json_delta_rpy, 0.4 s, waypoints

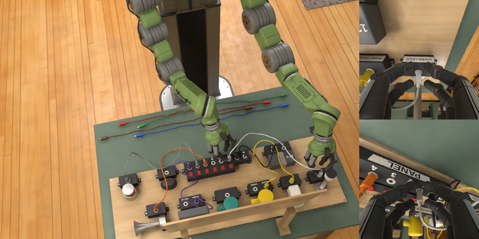R 599 -6 76, 37 22 -90, -50 87 0, 15, tips 18 -15 147, 18 15 147, -18 17 147, -18 -17 147. L 734 324 77, 35 0 -94, 0 100 0, 14, tips 18 16 147, 18 -15 146, -18 -17 146, -18 17 146. Base. Camera 1218 -197 1496, -49 3 -87, 19 98 -8

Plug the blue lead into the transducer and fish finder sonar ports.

{"right": {"position": {"x": -35.0, "y": -32.7, "z": 84.4}, "rotation": {"roll": -14.8, "pitch": 9.7, "yaw": 12.8}, "thumb": {"thumb_x": 0.0, "thumb_y": -0.1, "thumb_z": 0.0}, "index": {"index_x": 0.0, "index_y": 0.2, "index_z": 0.0}, "middle": {"middle_x": 0.0, "middle_y": -1.6, "middle_z": -0.4}, "ring": {"ring_x": 0.0, "ring_y": 0.6, "ring_z": 0.2}}, "left": {"position": {"x": -46.0, "y": 4.2, "z": 84.2}, "rotation": {"roll": 11.1, "pitch": 13.2, "yaw": -19.7}, "grip": 0.12, "thumb": {"thumb_x": 0.0, "thumb_y": 0.1, "thumb_z": 0.0}, "index": {"index_x": 0.0, "index_y": -0.4, "index_z": 0.1}, "middle": {"middle_x": 0.0, "middle_y": 1.6, "middle_z": 0.1}, "ring": {"ring_x": 0.0, "ring_y": -0.6, "ring_z": -0.2}}, "base": {"forward": 0.0, "left": -0.2, "turn_left": 0.0}}
